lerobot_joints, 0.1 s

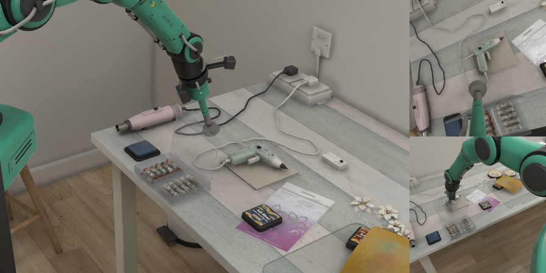R joints 32 60 16 62 0 21 -152, 600 -342 872, 31 -20 -93, -84 -51 -18, 40. Torso joints 808. Camera -827 -543 1702, 85 13 -51, 17 -99 3
{"j1.pos": 32.4, "j2.pos": 59.6, "j3.pos": 15.9, "j4.pos": 62.0, "j5.pos": 0.1, "j6.pos": 20.6, "j7.pos": -151.6, "grip.pos": 100, "t1.pos": 807.8}

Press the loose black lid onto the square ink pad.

{"j1.pos": 32.4, "j2.pos": 58.4, "j3.pos": 16.5, "j4.pos": 63.4, "j5.pos": 0.1, "j6.pos": 19.8, "j7.pos": -151.5, "grip.pos": 100, "t1.pos": 808.1}
